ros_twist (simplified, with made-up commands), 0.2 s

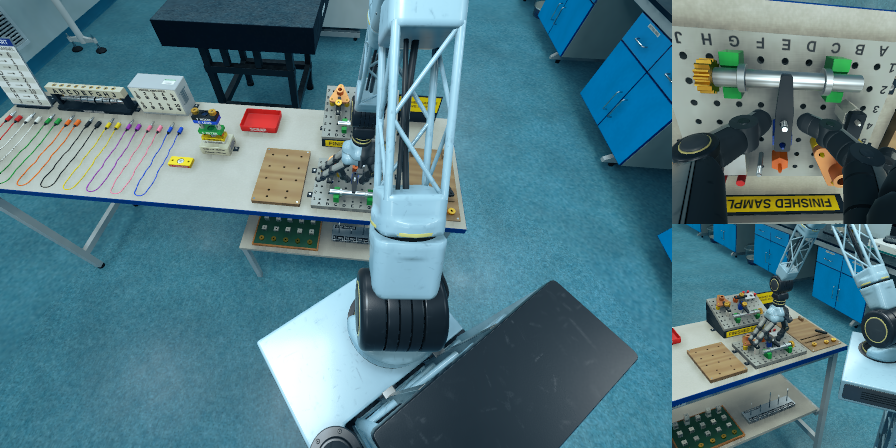R 532 -272 79, 4 4 -100, 63 78 5, 26, tips 0 -25 175, 30 126 156, 0 24 178, -30 116 164. Camera -2 165 876, 44 -29 -85, -55 -83 0

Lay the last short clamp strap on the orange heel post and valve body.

twist: {linear: {x: 0.000, y: 0.000, z: 0.046}, angular: {x: 0.00, y: 0.00, z: 0.00}}
gripper: {position: 0.028}
thumb: {thumb_x: 0.000, thumb_y: -0.006, thumb_z: 0.000}
index: {index_x: 0.000, index_y: -0.002, index_z: 0.007}
middle: {middle_x: 0.000, middle_y: 0.000, middle_z: 0.000}
ring: {ring_x: 0.000, ring_y: 0.007, ring_z: -0.009}
